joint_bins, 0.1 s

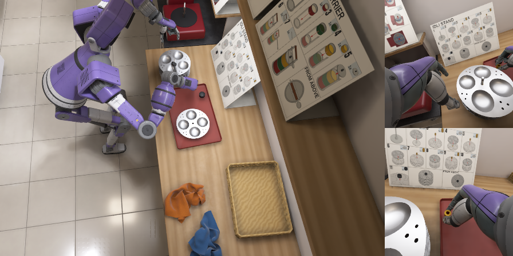R joints 82 48 -42 123 39 -85 84, 560 -147 61, 16 40 -90, 92 -38 0, 5, tips 15 32 124, 16 60 126, 7 44 69, -10 40 61. L joints 134 53 -76 130 73 -83 86, 483 92 184, 2 -28 -96, -100 -5 0, 51, tips 15 -2 124, 15 -92 126, 6 -44 74, -10 -40 66. Torso joints 289. Base. Camera 245 -1101 1551, 16 41 -90, 97 -22 7

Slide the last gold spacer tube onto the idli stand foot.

138 125 129 130 138 120 126 0 128 128 128 128 128 128 128 128 128 128 128 128 128 128 128 128 128 128 128 135 128 128 128 128 128 128 128 128 128 128 128 128 128 128 128 128
